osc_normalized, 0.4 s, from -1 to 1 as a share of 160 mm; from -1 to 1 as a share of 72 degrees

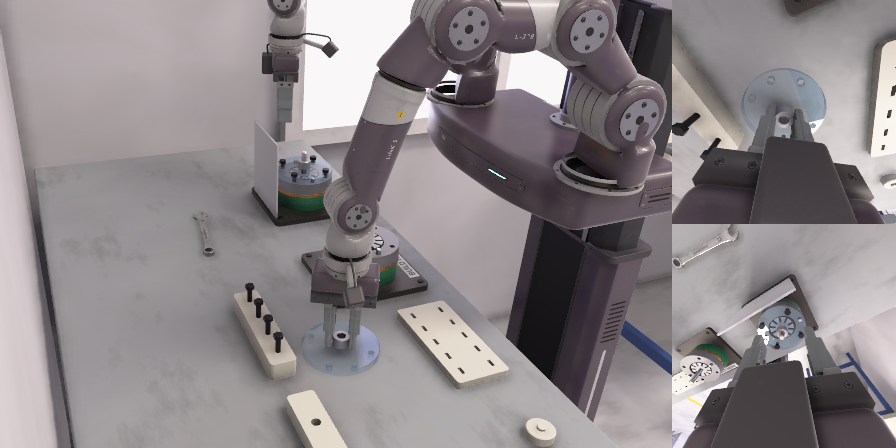R 348 -379 1053, 0 0 -100, -33 -94 0, 56. L 442 131 877, 0 0 -100, -87 49 0, 25. Base. Camera 829 889 1527, -38 -79 -47, -91 41 6

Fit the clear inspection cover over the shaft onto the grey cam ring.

[0.000, 0.000, 0.000, 0.000, 0.000, 0.000, -0.19, 0.003, 0.000, 0.064, 0.004, -0.001, 0.000, 0.67, 0.000, 0.000, 0.000]
